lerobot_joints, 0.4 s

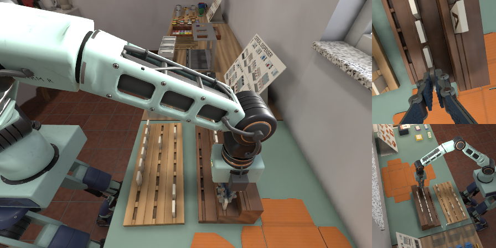R joints 25 44 28 78 -22 63 -85, 610 -78 111, 1 0 -100, 100 2 1, 7. Torso joints 268. Base. Camera 518 -292 580, -3 72 -69, 100 3 -2
{"j1.pos": 25.1, "j2.pos": 43.8, "j3.pos": 28.2, "j4.pos": 78.4, "j5.pos": -21.8, "j6.pos": 62.8, "j7.pos": -84.7, "grip.pos": 5, "t1.pos": 267.9, "forward.pos": 0.0, "left.pos": 0.0, "turn_left.pos": 0.0}

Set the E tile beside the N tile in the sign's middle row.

{"j1.pos": 24.9, "j2.pos": 44.5, "j3.pos": 27.9, "j4.pos": 78.9, "j5.pos": -22.0, "j6.pos": 61.7, "j7.pos": -84.5, "grip.pos": 0, "t1.pos": 267.9, "forward.pos": -0.2, "left.pos": 0.2, "turn_left.pos": 0.0}
